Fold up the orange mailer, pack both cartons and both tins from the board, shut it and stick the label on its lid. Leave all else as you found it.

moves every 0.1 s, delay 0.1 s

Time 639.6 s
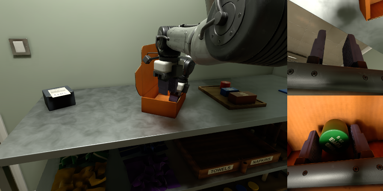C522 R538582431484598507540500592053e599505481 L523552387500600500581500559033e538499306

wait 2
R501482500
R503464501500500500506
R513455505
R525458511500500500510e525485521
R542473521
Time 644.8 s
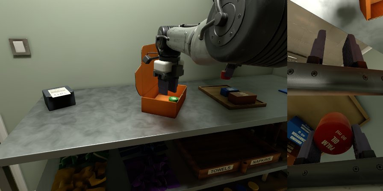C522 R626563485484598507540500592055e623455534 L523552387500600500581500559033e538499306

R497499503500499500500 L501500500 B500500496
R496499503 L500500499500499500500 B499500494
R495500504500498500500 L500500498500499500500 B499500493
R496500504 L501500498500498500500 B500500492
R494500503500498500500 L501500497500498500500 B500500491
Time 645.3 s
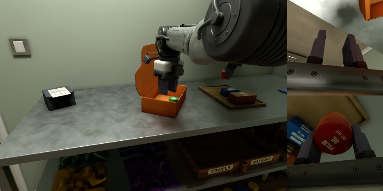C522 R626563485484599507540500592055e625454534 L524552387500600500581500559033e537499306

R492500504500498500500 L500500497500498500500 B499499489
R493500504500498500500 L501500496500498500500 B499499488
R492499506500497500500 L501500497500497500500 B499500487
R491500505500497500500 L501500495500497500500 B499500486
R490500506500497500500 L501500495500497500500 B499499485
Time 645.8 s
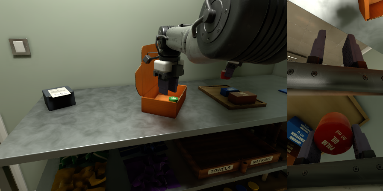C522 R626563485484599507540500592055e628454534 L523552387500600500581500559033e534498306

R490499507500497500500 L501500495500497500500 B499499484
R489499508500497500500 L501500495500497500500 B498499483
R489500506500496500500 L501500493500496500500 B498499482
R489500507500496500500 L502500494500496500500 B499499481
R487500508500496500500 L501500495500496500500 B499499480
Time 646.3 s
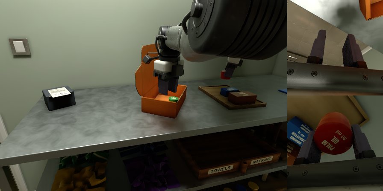C522 R626563485485599507540500592055e634453533 L524552387500600500581500559033e530496306

R486500509500496500500 L500500494500496500500 B498499479
R487499508500496500500 L502500493500496500500 B498499479
R487499507500496500500 L503500492500496500500 B499499478
R485500509500495501500 L501500493500495500500 B499499477
R485500509500495500500 L501500493500495500500 B498498477
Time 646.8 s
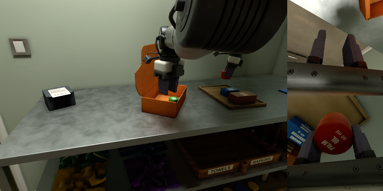C522 R626563485485599507540500592055e641452531 L524552387500600500581500559033e525494306

R486500509500495500500 L503500493500496500500 B498498477
R486499509500495500500 L502500493500496500500 B498499476
R484500508500495500500 L501500491500495500500 B498499476
R484500508500496500500 L501500491500495500500 B499498475
R485499510500496500500 L502500493500495500500 B499498475
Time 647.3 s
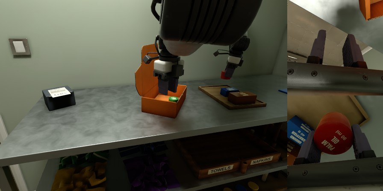C522 R626563485485599506540500592055e650451528 L523552386500600500581500559033e519491306

R484499510500495500500 L502500493500495500500 B498499475
R484500508500495500500 L502500490500495500500 B498498475
R485500508501495501500 L501500491500495500500 B499498475
R485499511501495501500 L502500493500495500500 B498498475
R485500508500495500500 L502500491500495500500 B498498476
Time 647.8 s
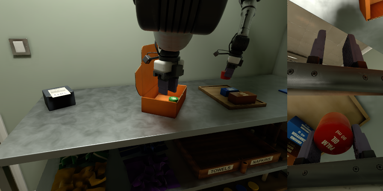C522 R626563485484599507540500592055e659451523 L523552387500600500581500559033e512488308

R485500508500495500500 L502500492500495500500 B499498476
R484500510500495500500 L501500493500495500500 B499499476
R485500509500495500500 L501500492500496500500 B498499476
R486500506500496500500 L502500490500496500500 B499498476
R487499508500496500500 L502500493500495500500 B499498477
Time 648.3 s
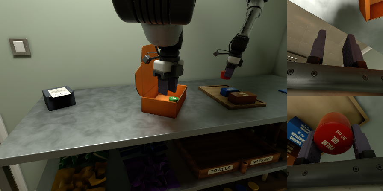C522 R626563485484599507540500592055e667452517 L523552387500600500581500559033e505485309

R486499509500495500500 L502500494500495500500 B499498478
R487500506500495500500 L503500491500496500500 B499498479
R486500508500496500500 L501500493500496500500 B498498479
R487500507500497500500 L501500493500496500500 B499499480
R489499506500496500500 L501500494500496500500 B500499480
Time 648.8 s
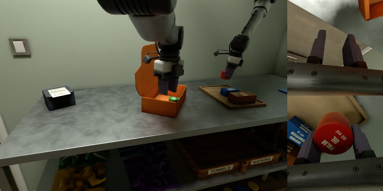C522 R626563485485599507540500592055e675453511 L523552387500600500581500559033e500483312

R488499507500496500500e494502507 L501500494500497500500 B499499481
R490500506500497500500 L502500493500497500500 B499498482
R491500505500497500500 L502500493500497500500 B499498484
R490499507500497500500 L501500496500497500500 B499499485
R491500504500497500500 L501500494500497500500 B500499485
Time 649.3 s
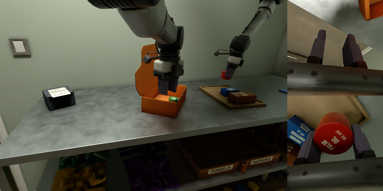C522 R626563485485599507540500591055e680455507 L523552387500600501581500559033e495480315

R491500505500497500500 L500500496500497500500 B500499486
R492500505500498500500 L501500496500497500500 B499499487
R494500503500498500500 L502500495500498500500 B499499489
R494499503500498500500 L501500496500498500500 B500499490
R495499504500498500500 L500500498 B500499491
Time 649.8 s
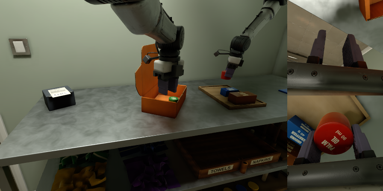C522 R626563485485599507541500591055e684456502 L523552387500600500581500559033e491478317

R495500503 L500500498500499500500 B500499492
R496500501500499500500 L501500497500499500500 B500500494
R497499502 L501500498500499500500 B499500495
R498500500500499500500 L500500498500499500500 B500500497
L501500499 B500499498
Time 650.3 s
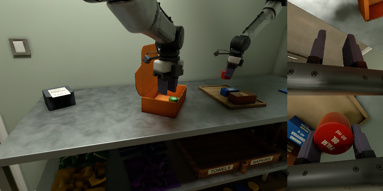C522 R626563485485599507541500591055e686457500 L523552387500600500581500558033e489478318

R498499502
R500500500
hold
hold
hold
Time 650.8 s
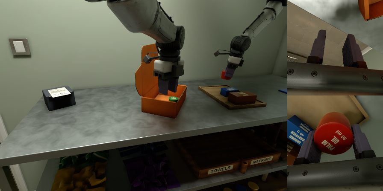C522 R626563485485599507541500591055e686457500 L523552387500600501581500559033e489477318

R483492492
R463486484
R449490478
R444497476
R441500474
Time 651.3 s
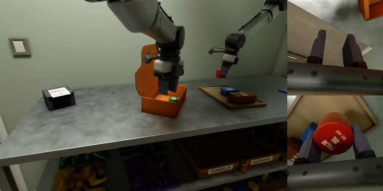C522 R613559479485599507541500591055e682465498 L523552387500600501581500558033e489477318

R440500474e463548486
R442500475
R442500476
R442500474500499501500
R441500474
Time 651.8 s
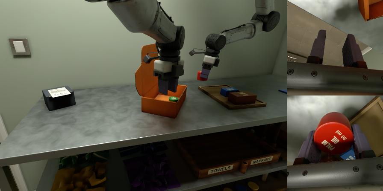C522 R582559466485599507541500591055e662490489 L523552387500600501581500558033e489477318

R441500475e446531481
R442500475e444527481
R442500475e443522479
R442500474e443517477
R441499474e442512476
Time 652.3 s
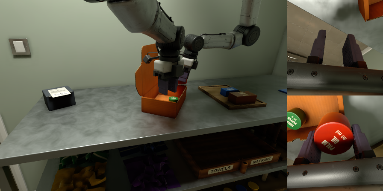C522 R550560452484599507540500592055e633507478 L523552387499600501581500558033e489478318

R445499476e446508478
R467499485
R490500496
hold
R501500501
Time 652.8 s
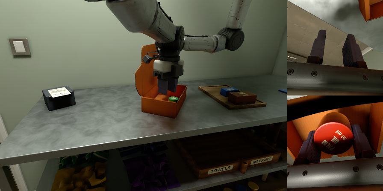C522 R528560442484599507540500592055e611510469 L523552387500600501581500558033e489477318

R499502500
R494519503
R489537506
R490545505
R496541501
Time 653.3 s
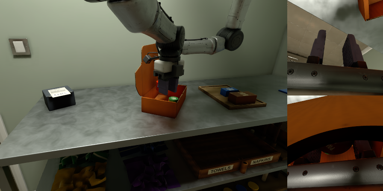C522 R526568444484599507540500592055e609511468 L524552387500600501581500558033e489477318

R501529499
R501516499500500500510
R500506500500500500508
hold
R501500500
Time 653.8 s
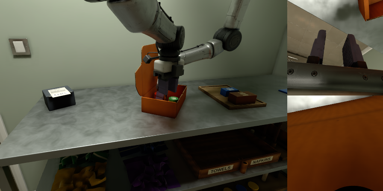C522 R525582444484599507540500592055e606511465 L523552387500600501581500558033e489477318

hold
hold
hold
hold
R500483500e503499507
R502465500500500500504
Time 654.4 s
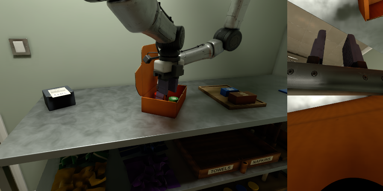C522 R525582444484599507540500592063e606511465 L523552387500600501581500558033e489477318

R511455502500498500500
R524457503500496500505
R543473506500493500500
R559490510500490500506e553491526
R567499512500488499500e558485530
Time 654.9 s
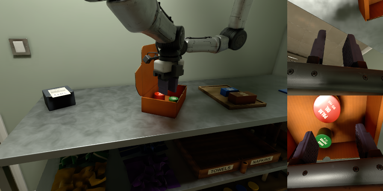C522 R535562445483598506534500594068e618510472 L523552387500600501581500558033e489477318

R567501512500487499500e558480527
R566501510500488500500e557476525
R565500511500488500500
R565500512500488500500
R565500511500488500504
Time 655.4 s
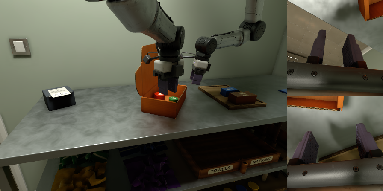C522 R571562451483598502512500599069e649498487 L523552387500600501581500558033e489477318

R566500511500488500500
R565500511500488499500
R565501512500488499500
R565502511500488500500e532455515
R564507511500492500500
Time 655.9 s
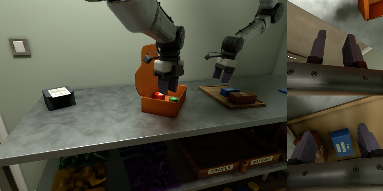C522 R606562457483599498489500599073e674476496 L523552387500600501581500558033e489477318

R559511511500496500500
R537508506
hold
R499501500
hold
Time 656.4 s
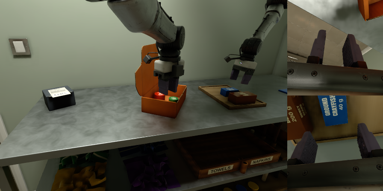C522 R630565462483598497481500598073e684462499 L524552387500600501581500558033e489477318

R497502500
R484511498500501500500
R472522496500501500488
R475529496
R486530498500500500481
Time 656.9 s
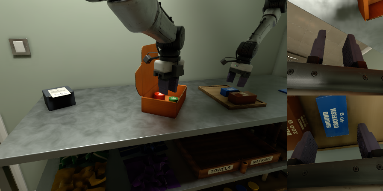C522 R623570461483598497482500598073e680469497 L524552387500600501581500558033e489477318

R496521500
R499510500500500500475
hold
hold
R500499500
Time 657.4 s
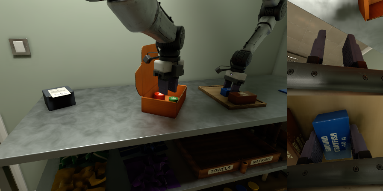C522 R620579460483598497482500598047e675476495 L523552387500600501581500558033e489477318

hold
hold
hold
R500478500
R498457500500501500500e512478513
R489452499500503500500
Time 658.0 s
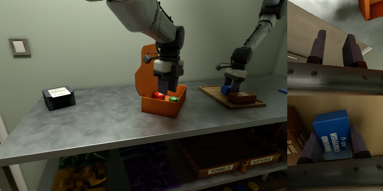C522 R619573460483598497482500598047e677474495 L523552387500600501581500558033e489477318

R474459496500506500500
R455475491500510500500
R440492490500513500500
R432500489500514500500
R433501490500514500500e455545484
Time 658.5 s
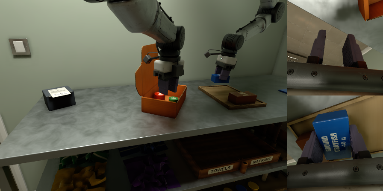C522 R598559457483599500499500600047e673478496 L523552387500600501581500558033e489478318

R434500490500514500500e451542482
R434500490500514500500e449539479
R435501489500514500500e448535476
R435501490500514501500e445530475
R435500490500515501500e443525473
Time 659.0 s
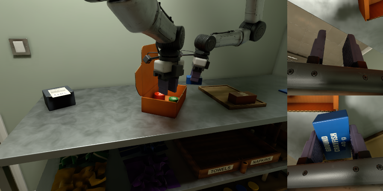C522 R563560451484599504525500597047e646500485 L523552387499600501581500558033e489477318

R440499490500514500500e446519474
R462499493500508500500
R487500498
hold
hold
